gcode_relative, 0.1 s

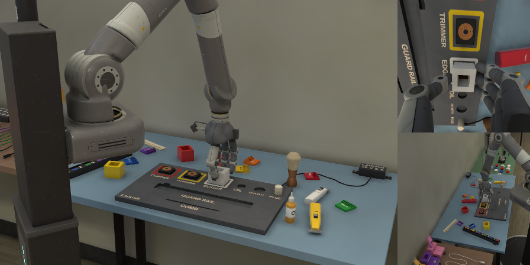R 496 112 61, 0 1 -100, 80 60 1, 47, tips 0 -36 176, 30 34 178, 0 34 178, -30 34 178. Base. Camera -284 -1195 732, 45 83 -33, 88 -47 0

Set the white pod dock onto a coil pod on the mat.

G91 G1 X0.0 Y0.0 Z0.0 A0.0 B0.0 C0.0 S52.7
M100 (thumb) 0.0 -1.7 0.3
M100 (index) 0.0 2.4 0.1
M100 (middle) 0.0 2.4 0.1
M100 (ring) 0.0 2.4 0.2
